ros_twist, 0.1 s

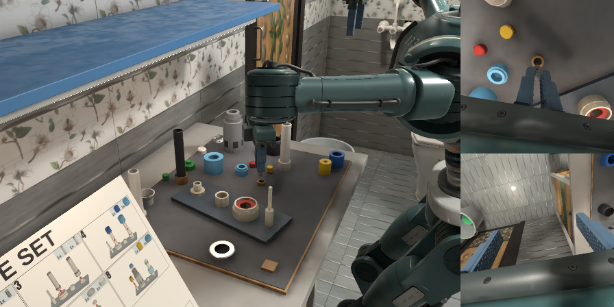R 309 -298 1191, 0 0 -100, 0 100 0, 110. L 420 156 918, 0 0 -100, -60 80 0, 11. Base. Camera 67 1016 1427, 40 -79 -46, -89 -45 -1

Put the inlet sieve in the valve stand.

right_twist: {linear: {x: 0.000, y: 0.000, z: 0.000}, angular: {x: 0.00, y: 0.00, z: 0.00}}
right_gripper: {position: 0.110}
left_twist: {linear: {x: 0.135, y: 0.135, z: 0.064}, angular: {x: 0.01, y: 0.00, z: 0.35}}
left_gripper: {position: 0.000}
cmd_vel: {linear: {x: 0.000, y: 0.000}, angular: {z: 0.00}}
